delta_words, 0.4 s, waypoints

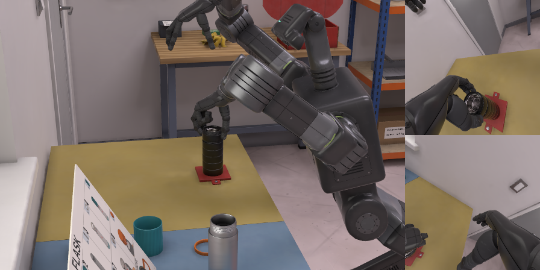R -34 448 1757, 0 100 0, -100 0 -1, 96, tips 15 -12 123, 21 106 124, 4 106 125, -13 107 122, -28 104 102. L 25 662 1635, 0 100 0, 83 0 -55, 52, tips 15 -12 124, 24 -78 125, 6 -79 125, -10 -43 56, -22 -42 51. Base. Camera 794, 0 38 93, 100 0 0

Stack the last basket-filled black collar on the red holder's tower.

R right 0 tipaway 0 L down 2 away 1 tipaway 0 close 15t502488499i499506499m500506500r500500500l500500500 B500500500
